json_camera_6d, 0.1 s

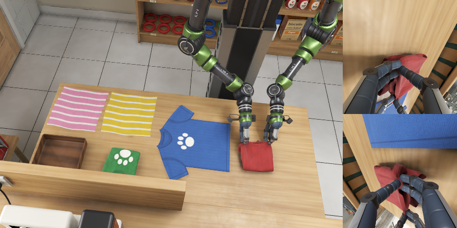R 352 130 1495, 7 93 37, 6 -37 93, 0, tips 0 -7 143, 12 9 146, -12 8 146. L 470 132 1498, -14 92 36, 8 38 -92, 0, tips 0 5 143, 12 -6 145, -12 -9 146. Base. Camera 1356, 4 -56 -83
{"right": {"position": [0.352, 0.130, 1.495], "rotation": [-0.996, 0.045, 0.079, 0.056, -0.373, 0.926], "gripper": 0.000, "thumb": [0.000, -0.007, 0.143], "index": [0.012, 0.009, 0.146], "middle": [-0.012, 0.008, 0.146]}, "left": {"position": [0.470, 0.132, 1.498], "rotation": [0.987, 0.100, 0.124, 0.078, 0.377, -0.923], "gripper": 0.000, "thumb": [0.000, 0.005, 0.143], "index": [0.012, -0.006, 0.145], "middle": [-0.012, -0.009, 0.146]}, "base": [0.000, 0.000, 0.000]}

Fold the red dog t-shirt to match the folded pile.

{"right": {"position": [0.352, 0.131, 1.506], "rotation": [-0.996, 0.042, 0.082, 0.061, -0.365, 0.929], "gripper": 0.000, "thumb": [0.000, -0.002, 0.142], "index": [0.012, 0.005, 0.144], "middle": [-0.012, 0.005, 0.144]}, "left": {"position": [0.469, 0.133, 1.509], "rotation": [0.987, 0.098, 0.124, 0.079, 0.370, -0.926], "gripper": 0.000, "thumb": [0.000, 0.003, 0.142], "index": [0.012, -0.003, 0.144], "middle": [-0.012, -0.004, 0.144]}, "base": [0.000, 0.000, 0.000]}
